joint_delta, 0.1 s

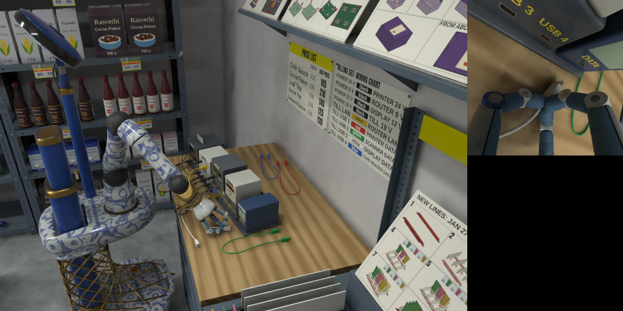R joints 83 23 23 113 44 16 -11, 381 -457 864, 54 -34 -77, -14 -94 32, 1, tips 0 -8 133, 6 4 129, -7 7 133. Torso joints 396. Base. Camera -64 -1529 1790, 37 80 -46, 90 -43 -2

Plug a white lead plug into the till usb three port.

R407482397466415563614499t500507495i496498498m509493492 B500500500
